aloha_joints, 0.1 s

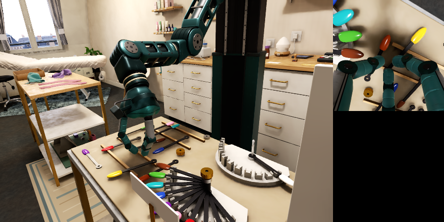R joints 2 37 58 41 -80 99, 620 50 94, 11 1 -99, -26 -96 -4, 15, tips 0 -16 152, 14 8 152, -13 8 153. Torso joints 752. Base. Camera 942 424 377, -71 -61 -35, -63 77 -6
[0.043, 0.637, 1.017, 0.707, -1.403, 1.726, 0.10, 0.000, -0.016, 0.152, 0.014, 0.008, 0.152, -0.013, 0.008, 0.153, 0.752, 0.000, 0.000, 0.000]

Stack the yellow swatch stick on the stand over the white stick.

[0.069, 0.773, 0.749, 0.683, -1.323, 1.764, 0.10, 0.000, -0.016, 0.152, 0.014, 0.008, 0.152, -0.014, 0.008, 0.153, 0.752, 0.000, 0.000, 0.000]
